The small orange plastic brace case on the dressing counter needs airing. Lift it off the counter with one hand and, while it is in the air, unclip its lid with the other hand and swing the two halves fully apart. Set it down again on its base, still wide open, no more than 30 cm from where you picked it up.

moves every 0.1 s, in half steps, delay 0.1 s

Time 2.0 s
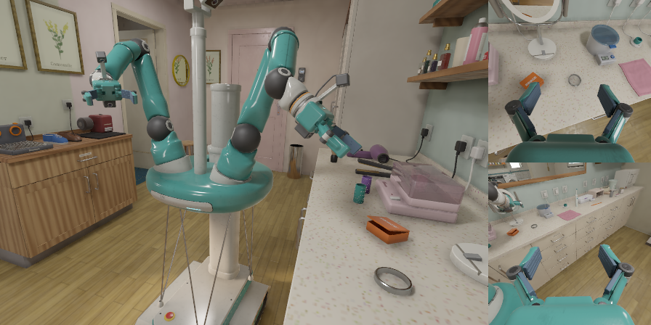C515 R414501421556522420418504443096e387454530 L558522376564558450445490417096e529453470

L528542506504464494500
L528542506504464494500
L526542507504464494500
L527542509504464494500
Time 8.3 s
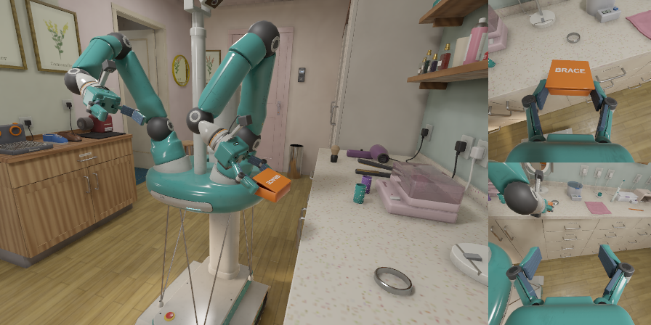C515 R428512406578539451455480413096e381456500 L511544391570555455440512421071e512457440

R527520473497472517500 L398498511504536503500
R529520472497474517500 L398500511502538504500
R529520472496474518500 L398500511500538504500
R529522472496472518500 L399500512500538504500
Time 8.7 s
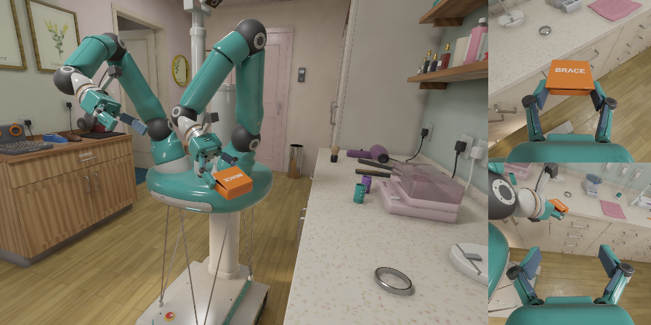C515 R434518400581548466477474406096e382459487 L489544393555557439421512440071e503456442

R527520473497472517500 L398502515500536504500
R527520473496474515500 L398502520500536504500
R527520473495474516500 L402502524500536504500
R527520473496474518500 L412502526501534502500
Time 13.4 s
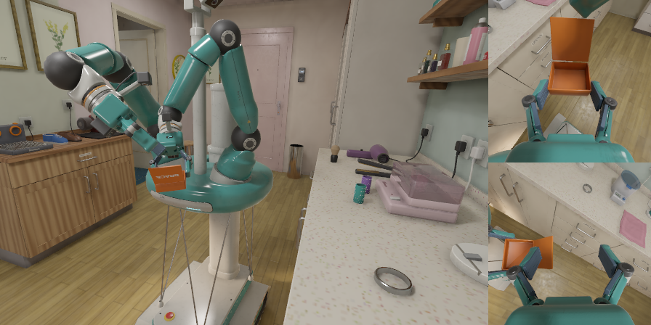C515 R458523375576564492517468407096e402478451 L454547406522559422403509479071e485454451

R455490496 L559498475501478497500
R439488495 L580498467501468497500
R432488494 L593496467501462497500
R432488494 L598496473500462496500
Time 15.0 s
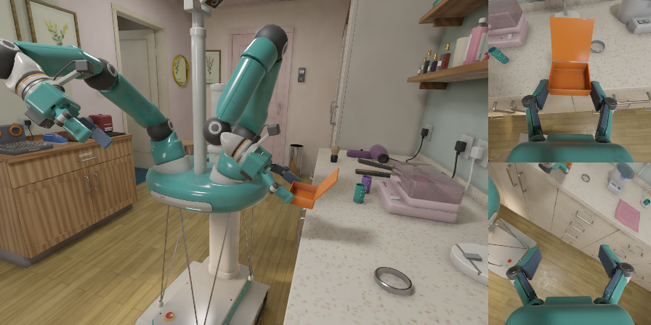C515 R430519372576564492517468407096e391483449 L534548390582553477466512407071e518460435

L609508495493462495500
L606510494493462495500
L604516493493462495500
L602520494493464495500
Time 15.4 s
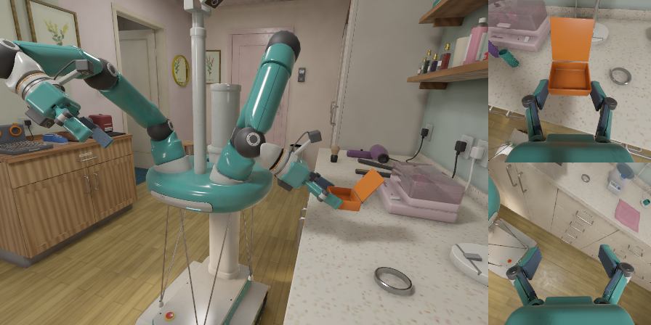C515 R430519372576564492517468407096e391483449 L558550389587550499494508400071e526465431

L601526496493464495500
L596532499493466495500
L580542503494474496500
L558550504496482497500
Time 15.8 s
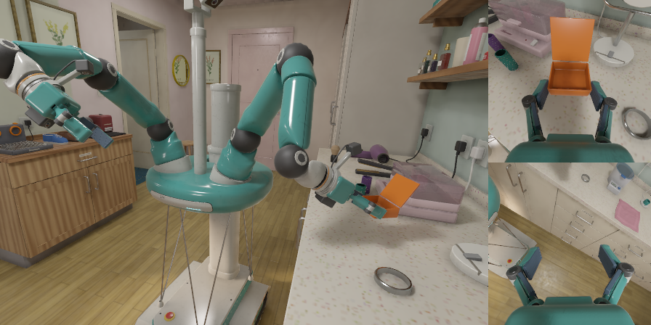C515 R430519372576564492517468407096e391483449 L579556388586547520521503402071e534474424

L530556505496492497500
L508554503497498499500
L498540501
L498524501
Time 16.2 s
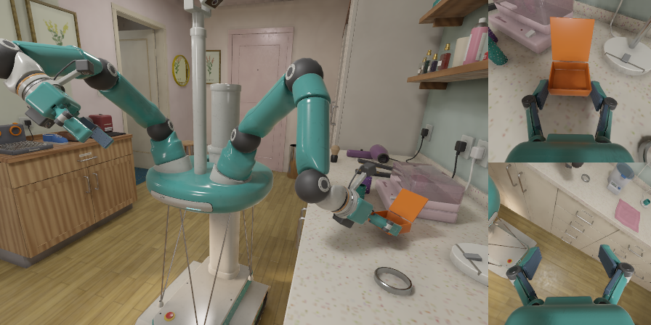C515 R430519372576564492517468407096e391483449 L587568389585546526529500404071e538483418

L500514500
L500510500
hold
hold
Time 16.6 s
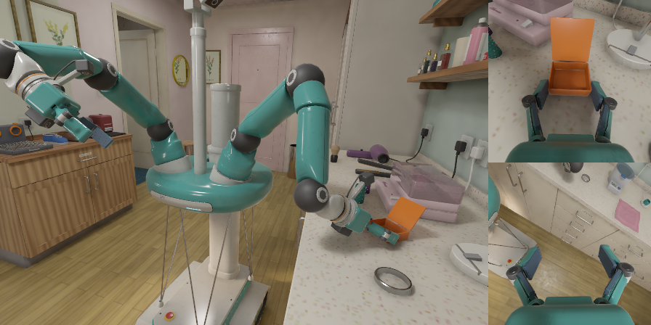C515 R430519372576564492517468407096e391483449 L587572389585546526529500404071e539486416

L500502500
hold
L500498500
hold
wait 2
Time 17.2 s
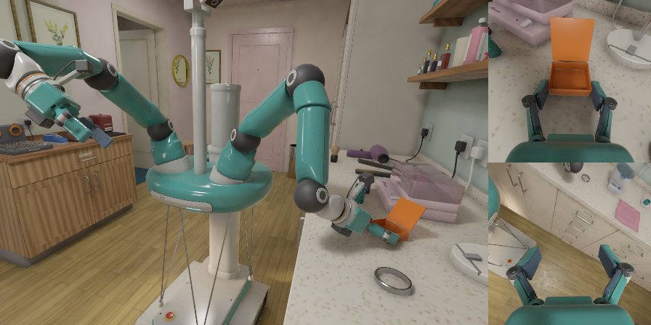C515 R430519372576564492517469407096e391483449 L587572389585546526529500404071e539486416

L501498502500500500525
hold
hold
hold
hold
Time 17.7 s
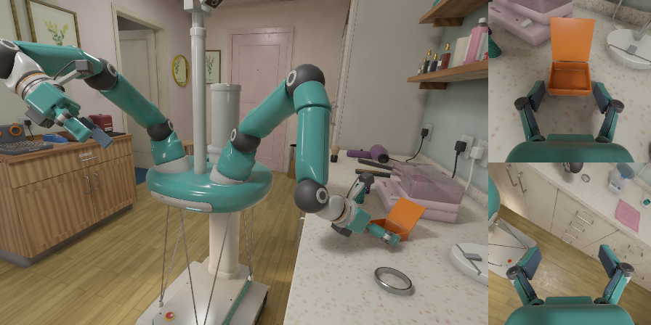C515 R430519372576564492517468407096e391483449 L587572389585546526529500404089e539486416

hold
hold
L493494499
L485488496
L474478493
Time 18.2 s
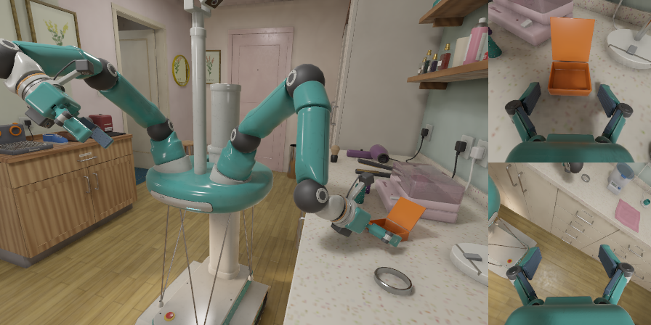C515 R430519372576564492517468407096e391483449 L587572389585546526529500404096e539486416

L469468491
L464456491
L462446490
L461440488
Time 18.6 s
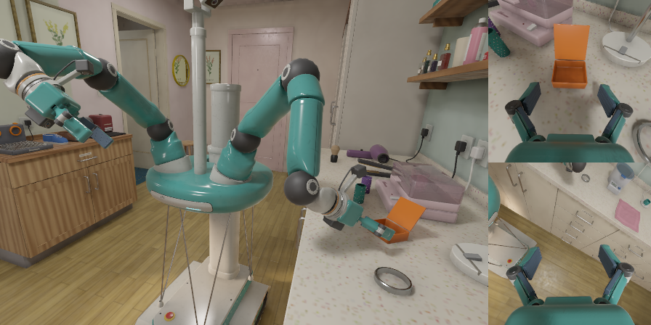C515 R430519372576564492517469407096e391483449 L580566387585546526529500404096e535482417

L461440488
L471452492
L482468496
L492484497
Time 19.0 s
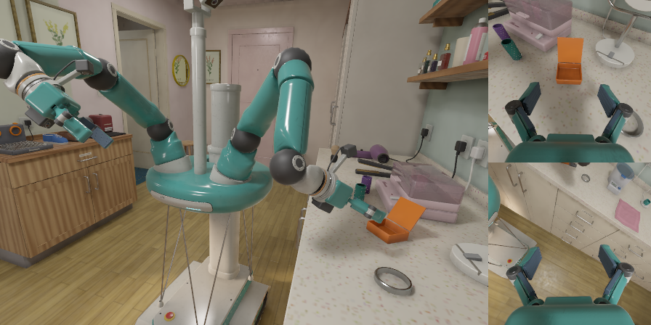C515 R430519372576564492517468407096e391483449 L572554384585547526529500404096e530476420

hold
hold
hold
hold
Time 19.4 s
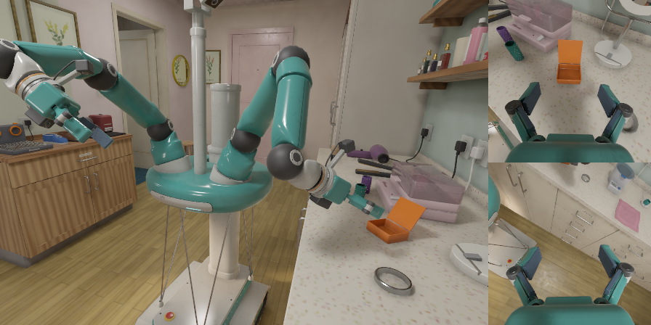C515 R430519372576564492517468407096e391483449 L571552384585547526529500404096e530475420

hold
hold
hold
hold
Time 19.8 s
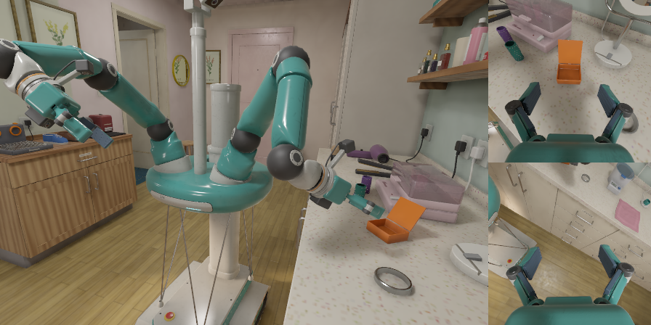C515 R430519372576564492517468407096e391483449 L571552384585546526529500404096e530475420

hold
hold
hold
hold
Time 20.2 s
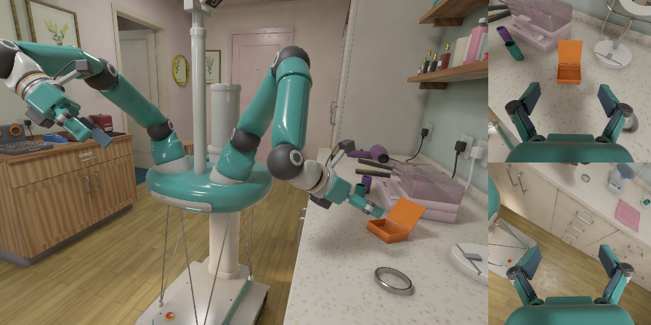C515 R430519372576564492517468407096e391483449 L571552384585546526529500404096e530475420

done
